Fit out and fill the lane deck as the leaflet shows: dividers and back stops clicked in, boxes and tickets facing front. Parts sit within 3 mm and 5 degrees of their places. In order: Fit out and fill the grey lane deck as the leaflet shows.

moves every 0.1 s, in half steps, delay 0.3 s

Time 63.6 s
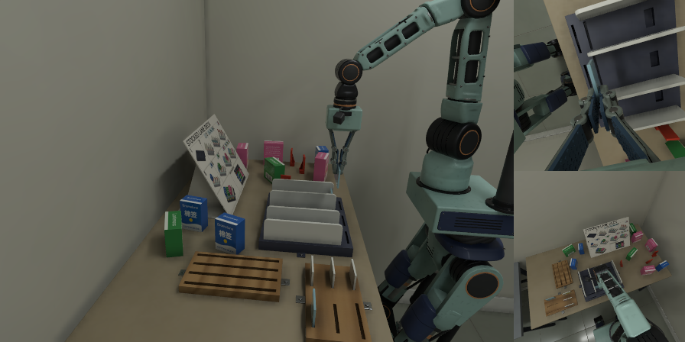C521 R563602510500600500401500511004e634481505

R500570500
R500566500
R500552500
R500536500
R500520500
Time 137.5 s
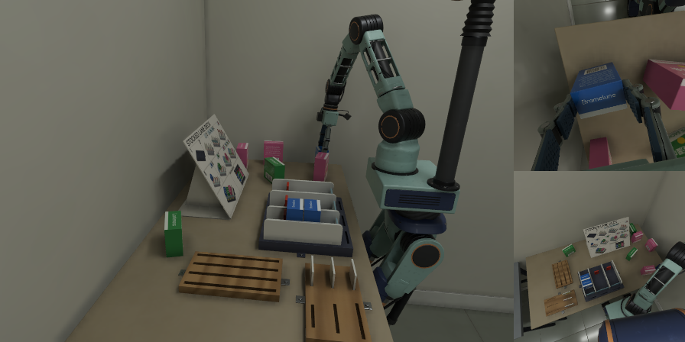C521 R577626653490600500503500400070e590499587

R500464500e500488480
R500432496500498498500
R499406490500494498500
R495390474502488500500
R493390459502480500500
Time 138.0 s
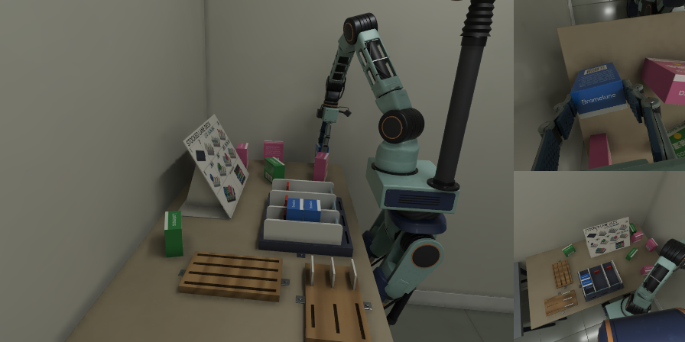C521 R577619652491600499504500400070e587497582

R491400439502468498500
R489416423502460496500
R486440415502456496500
R484462417500454496500
R470480435500450496500
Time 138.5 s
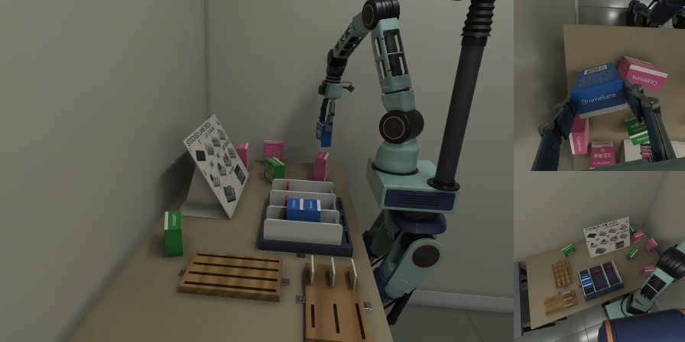C521 R575591639493600501527503404070e600485561

R452488453502446498500
R428494452502436496500
R410494440502428496500
R403496427502430496500
R408496420500438498500
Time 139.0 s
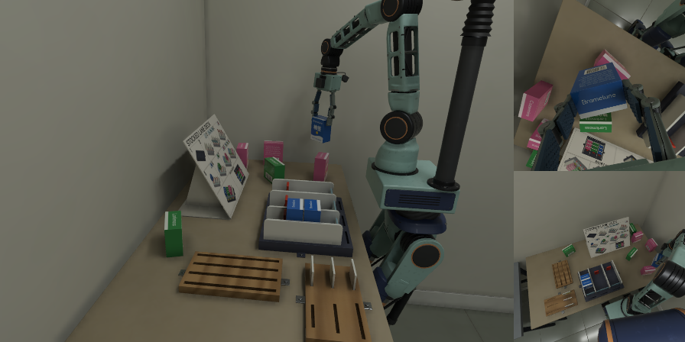C521 R565585622496600500570503429070e606482551

R415496413500444500500
R421496407500448500500
R428496402500454498500
R434496397498458498500
R443498394498460498500
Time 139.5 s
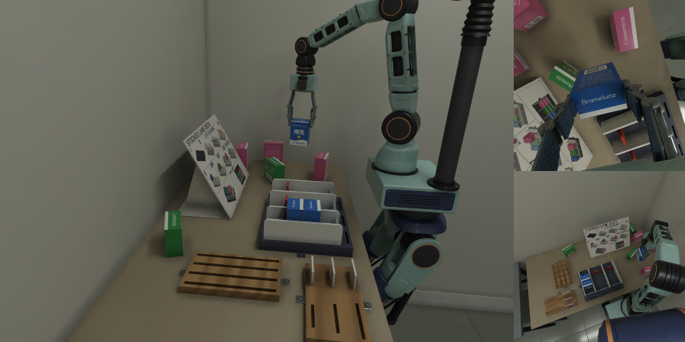C521 R541584600500600500598500479070e603482548

R451498389498462498500
R459496386498462498500
R464496383498462500500
R474498382498464500500
R482498381498466498500
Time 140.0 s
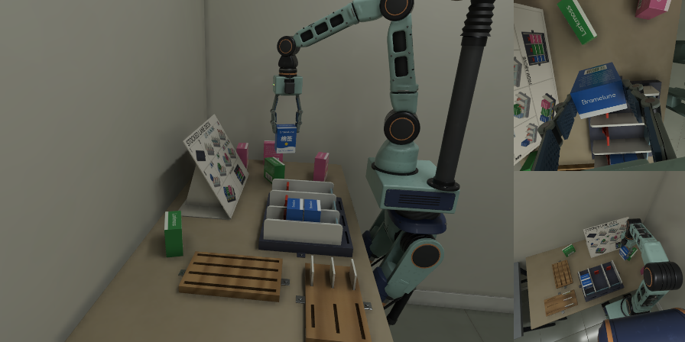C521 R525583571503600500598497517070e601482544

R490498378496464498500
R498498379496464498500
R508496378496462498500
R516496377498462498500
R522496381498460498500
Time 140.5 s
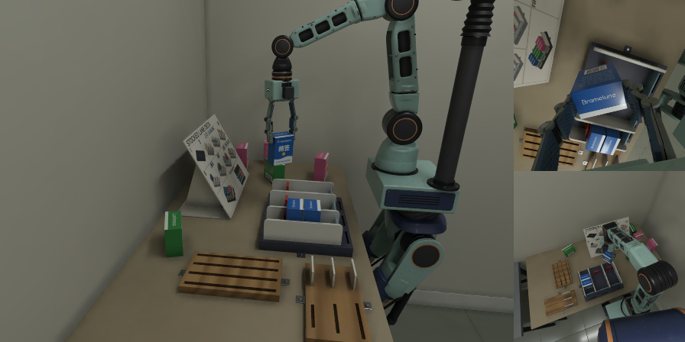C521 R521582538504600500587497550070e601482540

R531496384496458496500
R539498389496456496500
R548500392496452496500
R564502408494452497500
R578506428494452497500
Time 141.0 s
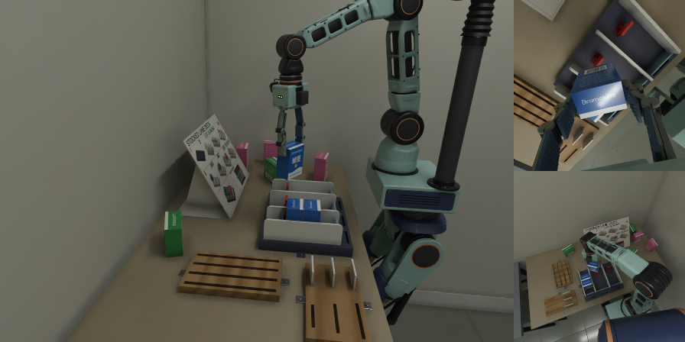C521 R528582506506600500561496579070e601482535

R589516449494452499500
R590528461496454498500
R564540478498468496500
R533544490498482496500
R510530497
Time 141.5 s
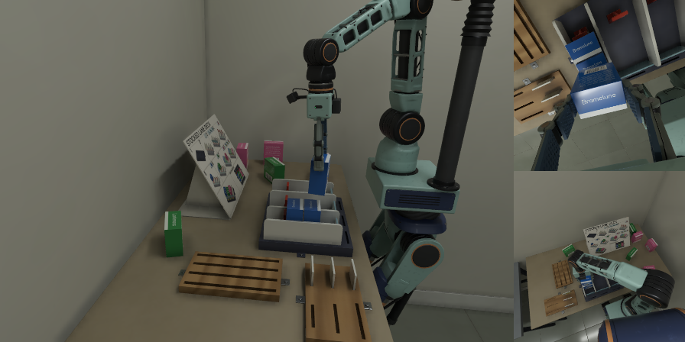C521 R549585487508600499520499598070e609481534

R502512500
hold
hold
R498500500
hold
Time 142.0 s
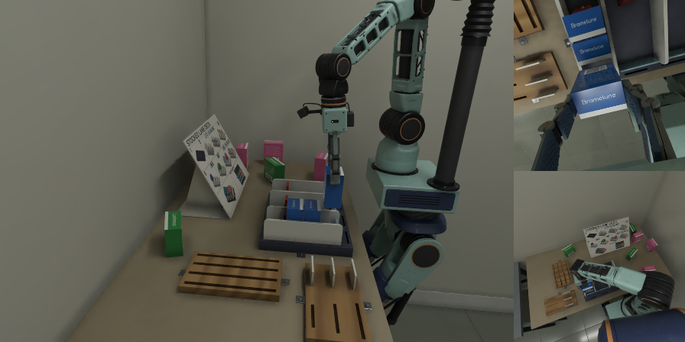C521 R553592486510600499512500599070e608481533

R500502500
R500508502
R500514502
R500518502
R500522502
R498530500
R498538500
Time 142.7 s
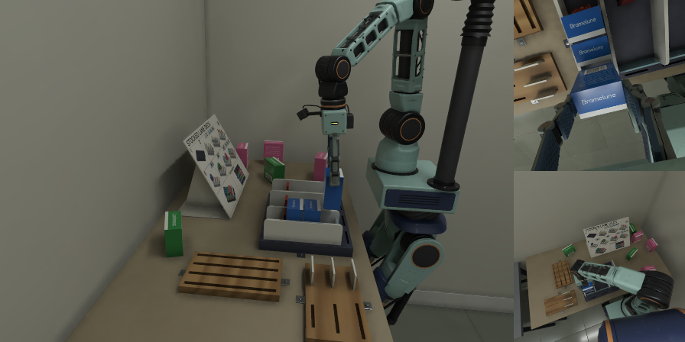C521 R553594486510600499512500599070e607481533

R496546500
R496548500
R498552500
R498552500
R498548500
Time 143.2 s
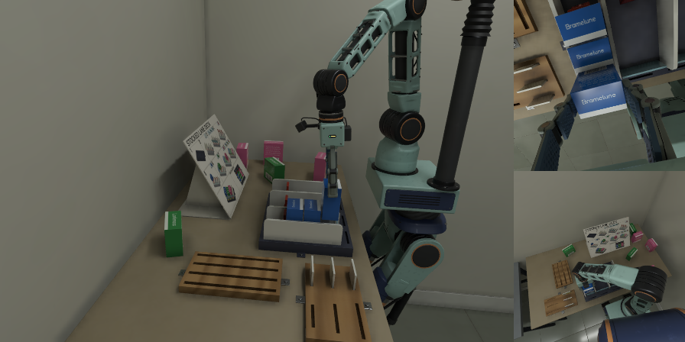C521 R553604486510600499512500599070e599482531

R500542500
R500530500
R500520500
R500512500
hold
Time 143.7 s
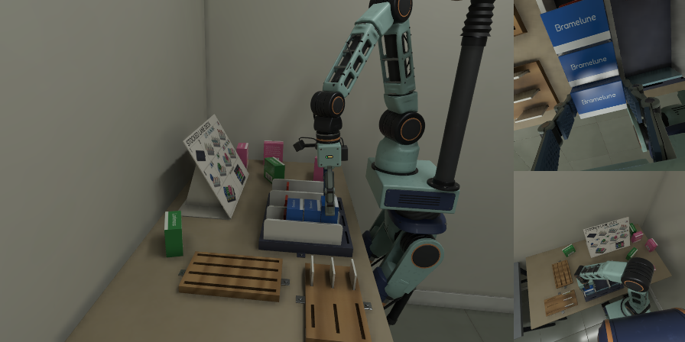C521 R552617486510600499511500599070e590485529

R500504500
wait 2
R504502500
R506500499
R506502499
R502504500
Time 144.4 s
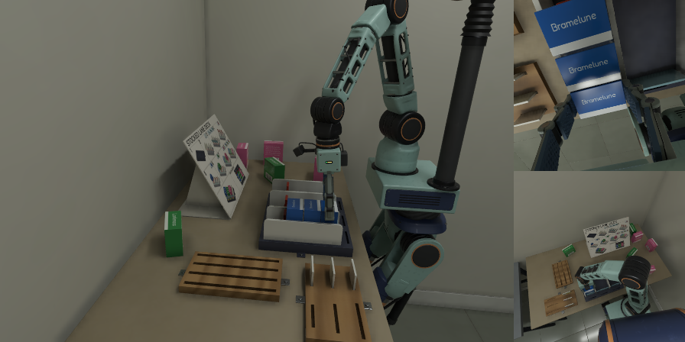C521 R552619486510600499512500599070e589485529

hold
hold
R500500500
hold
hold
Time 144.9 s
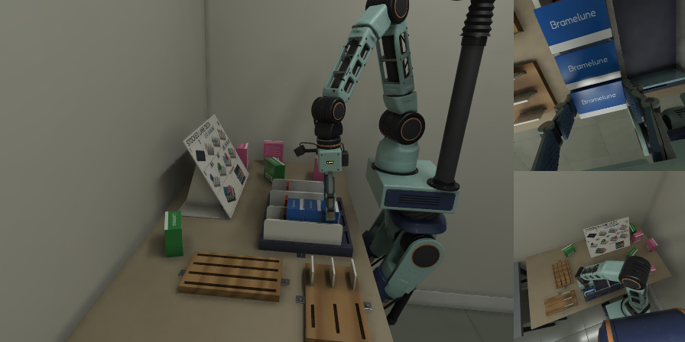C521 R553619486510600499512500599070e589485528

hold
R500500500500500500510
hold
hold
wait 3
R500488500
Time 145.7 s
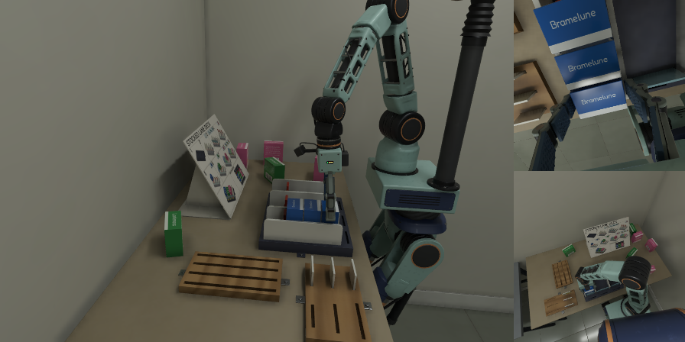C521 R553619486510600499512500599080e589485529

R502476500
R500464500
R494456501500504500503
R468454498502524502500
R437458495506546503513
R411474494507564505500
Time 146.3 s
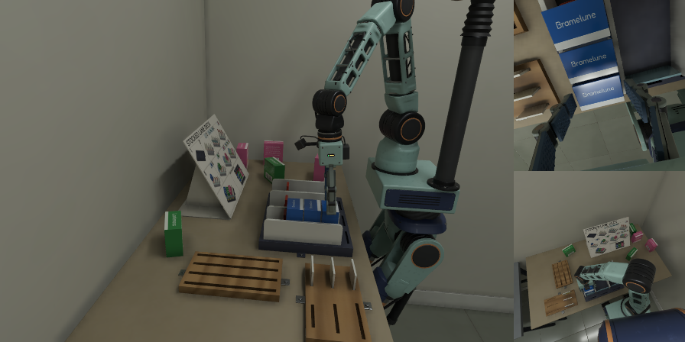C521 R552612486509600499513500599081e595483530

R395490494507574507514
R386502493507580507500
R386508493505584509514
R388512493503582512500
R388514493501582512515
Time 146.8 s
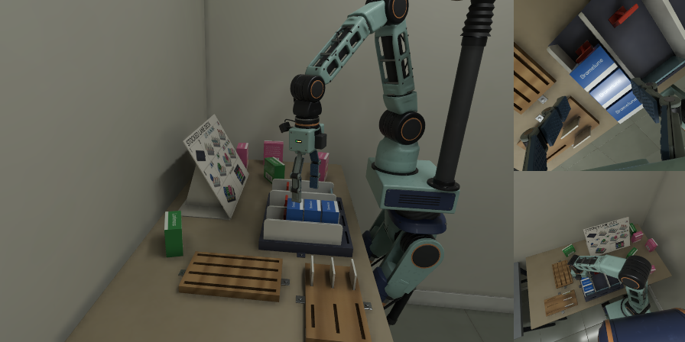C521 R528605485504600501567496574103e584487527

R388516493501582512500
R386516493499582512511
R386514493497580512500
R386514493498580514500
R386516493496582515500
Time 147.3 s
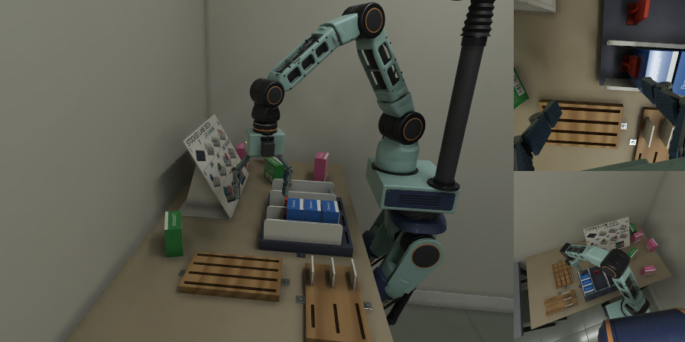C521 R498609483496600504600503506129e568497519

R388514493494582515500
R388514493492580515500
R386514493492580515500
R392516492492576515500
R401514493490570515500
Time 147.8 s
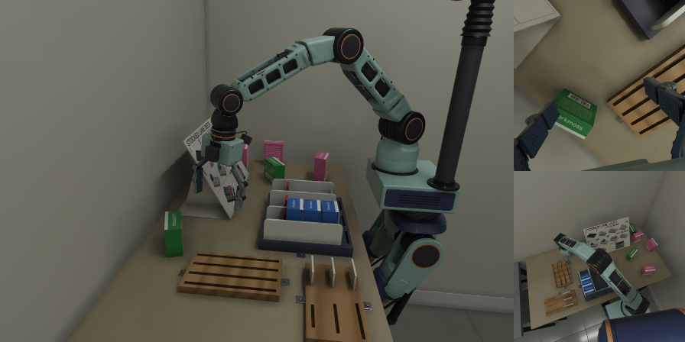C521 R467613482488599506574513434129e552514509

R419510495491554513500
R441508497493538511500
R468506498495522507500
R486500498498510504500
R494498499500502502500
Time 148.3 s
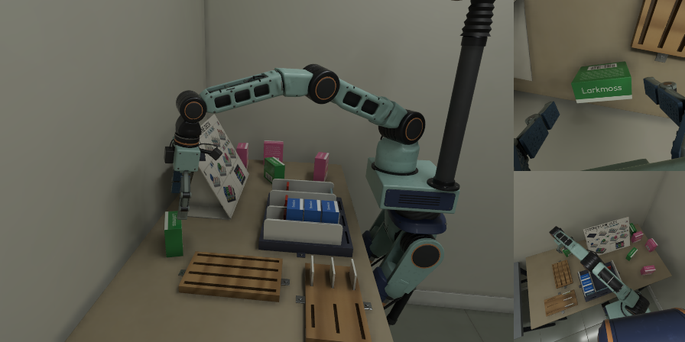C521 R444616480482598508525512404129e540539504

hold
hold
hold
R500510500
R500522500
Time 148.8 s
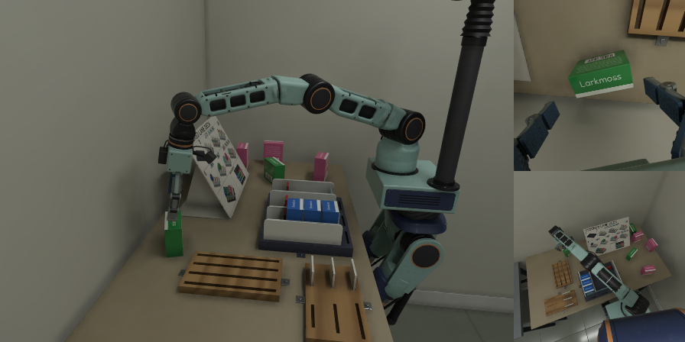C521 R442616480481598508520512403129e538541504

R502536500
R502542498500502500500
R500540498
R500534500
R500520500
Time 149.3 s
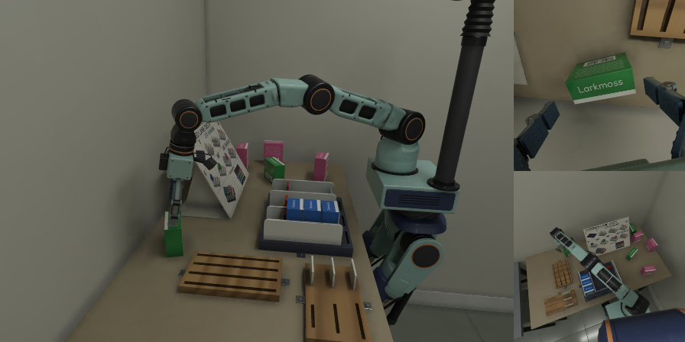C521 R443623480481598508520512403129e538543503

R500508500
R500502498
R500502500
R500500500500500500473
hold
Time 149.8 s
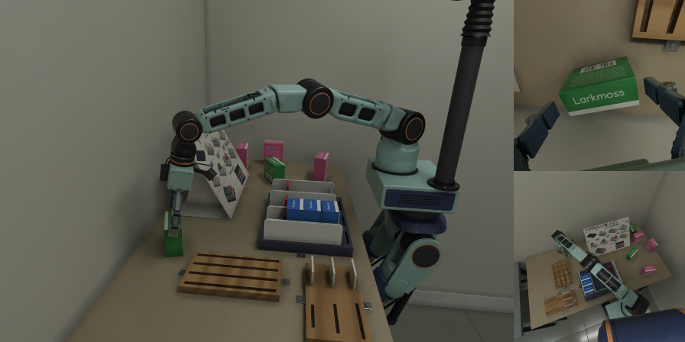C521 R442628480481598508520512403129e538545503

hold
hold
hold
hold
hold
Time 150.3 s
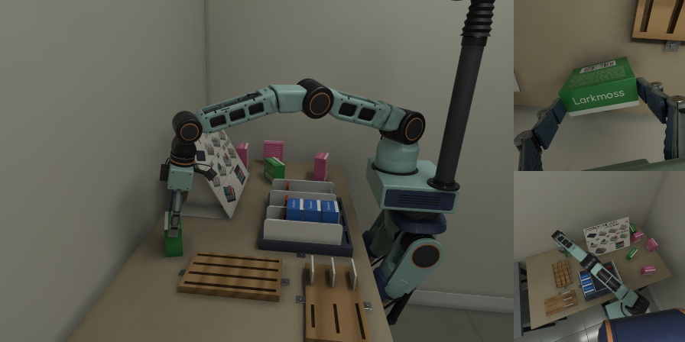C521 R442628480481598508520512403108e538545503

hold
R500484500
R502462500500496500500
R514430498500486498500
R530408499502474496500
R552398494505454491500
R571410490507434487500e543416509
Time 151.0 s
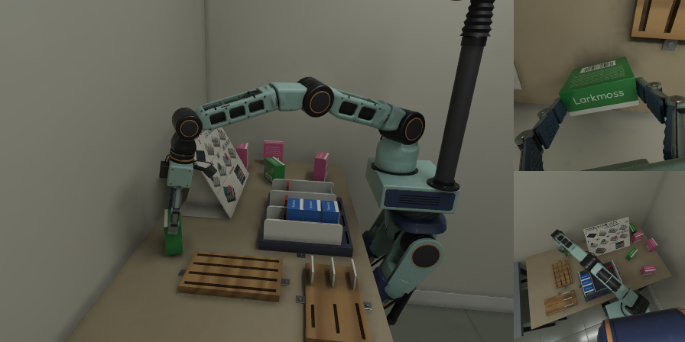C521 R443623480481598508522512403107e539540504

R583432486506422485500e548416515
R589450486506416485500e547424521
R591466487504412485500
R593478485500412486500
R591486483499414488500
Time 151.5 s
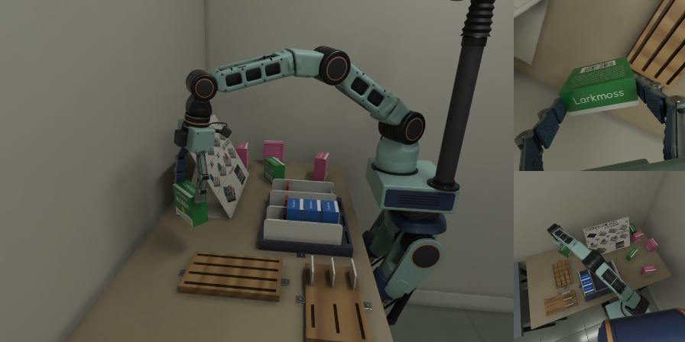C521 R460600477487599503571511430107e551516508

R591488485499414490500
R589490486497414490500
R589490486493412491500
R589490484491414493500
R591490483491414495500
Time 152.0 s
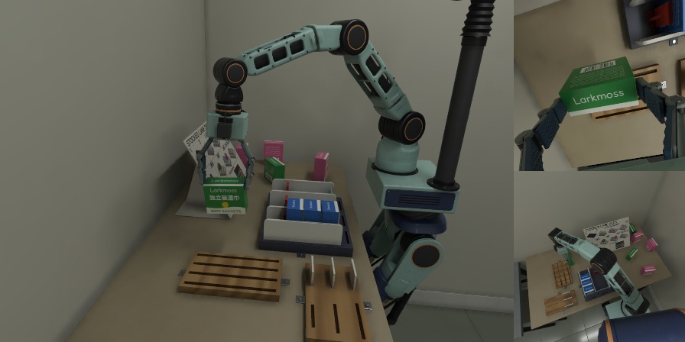C521 R485595473497600497600503505107e562502517

R591490483489414495500
R589490486487414495500
R585490486486418498500
R579492487486426498500
R563494489488440497500
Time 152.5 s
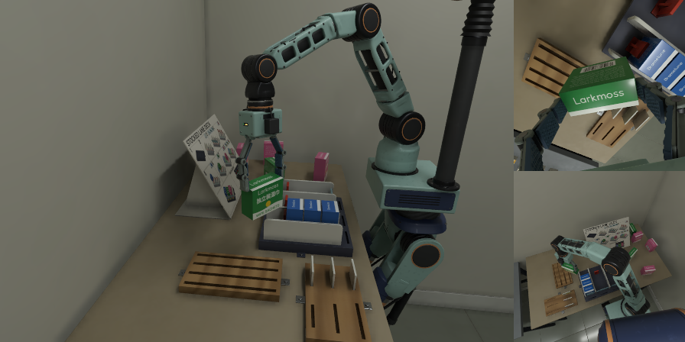C521 R509592469508599490564503576107e572493525

R543494493490458499500
R524496495494476499500
R510498499498490498500
hold
R500500500500500500500
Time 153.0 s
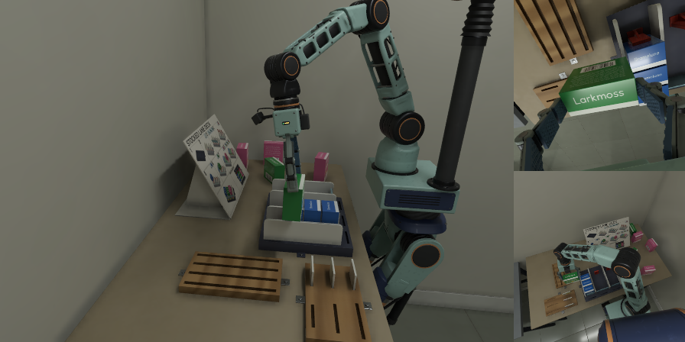C521 R526591466515598486514512598107e577490529

hold
hold
hold
B500497500
B500492500
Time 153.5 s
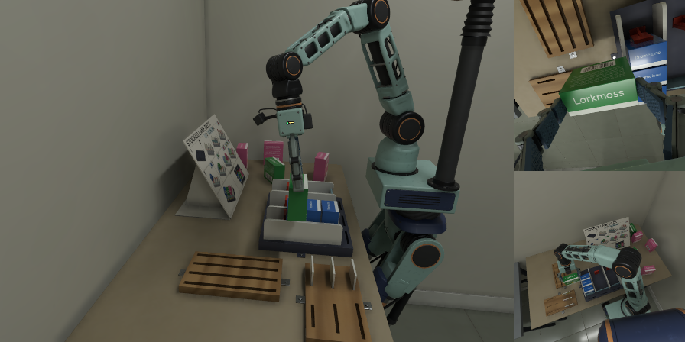C521 R527591466516598486511513599107e577490529

B500487500
B500481500
B500476500
B500472500
B500469500
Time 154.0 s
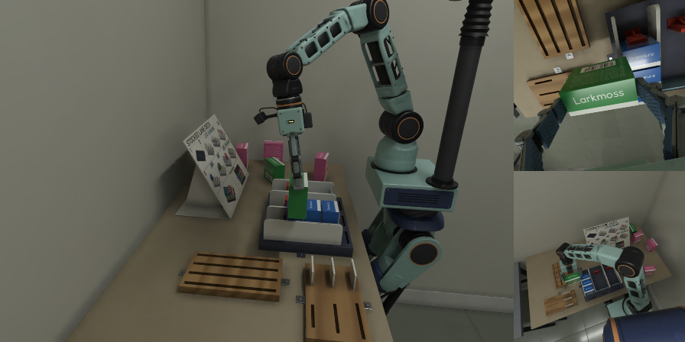C521 R527591471516598486511512599107e577490535

B500467500
B500465500
B500464500
B500464500
B500465500
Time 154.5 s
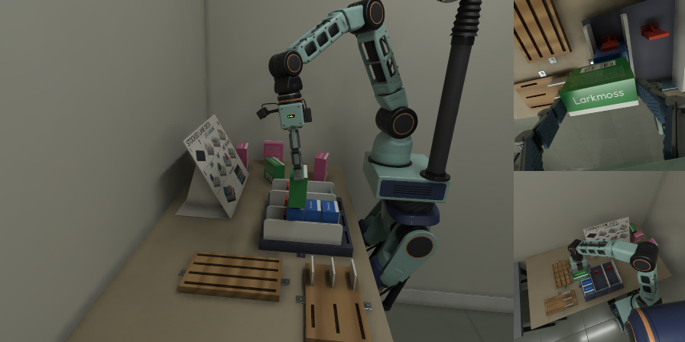C521 R529591488516598486511513599107e579490552

B500467500
B500469500
B500472500
B500476500
B500481500
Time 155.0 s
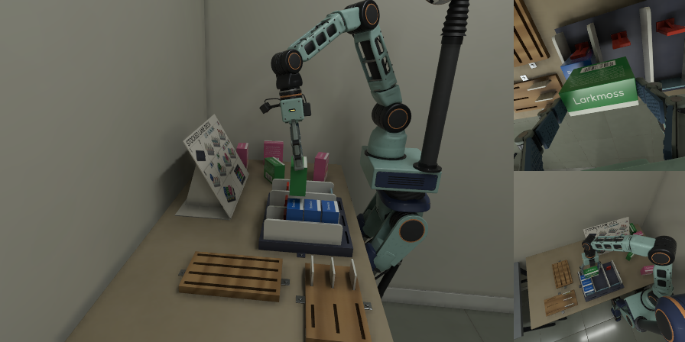C521 R531591507516598486511513599107e582490570

B500487500
B500492500
hold
hold
hold
